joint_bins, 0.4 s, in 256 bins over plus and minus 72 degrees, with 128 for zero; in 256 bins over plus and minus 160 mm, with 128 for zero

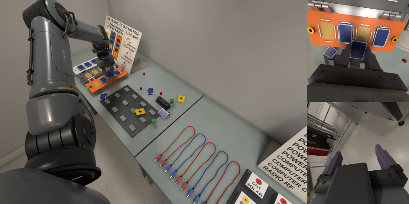R joints -55 56 -92 135 -72 -93 13, -416 -256 949, -78 -20 -59, 15 86 -49, 94. L joints 5 116 -69 71 -33 41 7, 132 830 875, -1 1 -100, 94 35 0, 39. Torso joints 335. Base. Head 72 52. Camera 184 72 1462, 20 59 -78, 95 -32 0

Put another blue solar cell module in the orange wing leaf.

128 128 128 128 128 128 128 255 116 115 137 105 126 138 127 79 128 128 128 128 128 128
